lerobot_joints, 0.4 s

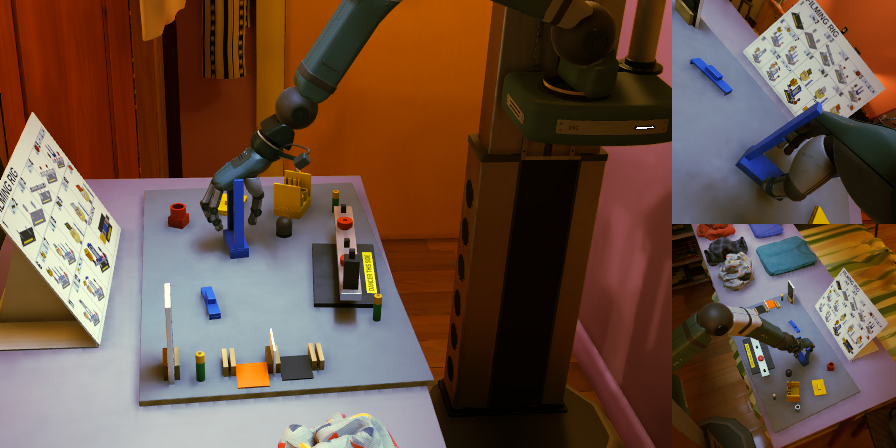R joints 84 56 91 -4 -4, 139 -633 70, -4 -1 -100, 16 -99 0, 47, tips 15 16 124, 24 78 125, 7 77 125. Torso joints 715. Base. Camera 1719 -645 885, -88 11 -46, 11 99 4
{"j1.pos": 84.0, "j2.pos": 56.0, "j3.pos": 91.4, "j4.pos": -4.4, "j5.pos": -4.2, "grip.pos": 48, "thumb_x.pos": 15.1, "thumb_y.pos": 16.0, "thumb_z.pos": 124.2, "index_x.pos": 24.0, "index_y.pos": 77.5, "index_z.pos": 125.5, "middle_x.pos": 6.8, "middle_y.pos": 77.4, "middle_z.pos": 125.0, "t1.pos": 714.8, "forward.pos": 0.0, "left.pos": 0.0, "turn_left.pos": 0.0}

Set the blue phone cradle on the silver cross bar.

{"j1.pos": 84.0, "j2.pos": 61.0, "j3.pos": 89.1, "j4.pos": -7.2, "j5.pos": -4.2, "grip.pos": 48, "thumb_x.pos": 15.3, "thumb_y.pos": 16.1, "thumb_z.pos": 124.2, "index_x.pos": 23.9, "index_y.pos": 77.6, "index_z.pos": 125.5, "middle_x.pos": 6.8, "middle_y.pos": 77.4, "middle_z.pos": 124.9, "t1.pos": 714.8, "forward.pos": 0.1, "left.pos": 0.0, "turn_left.pos": 0.0}
